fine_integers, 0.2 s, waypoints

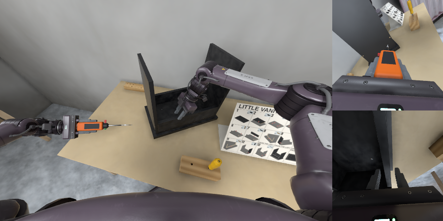R 523 -69 922, -13 40 -91, -95 -32 0, 36. L 437 371 939, 21 -94 -26, -81 -2 -58, 42. Base. Head 0 50. Camera 133 2 1429, 64 0 -77, 0 -100 0
52311,-6946,92234,-23120,16513,5102,3583,43707,37141,93879,11915,-18597,15837,4182,0,0,0,-15,8714

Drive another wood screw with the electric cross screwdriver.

52233,-7010,92218,-23121,16515,5100,3583,43706,36541,93679,11964,-18033,16166,3184,14,-13,-3,-45,8743
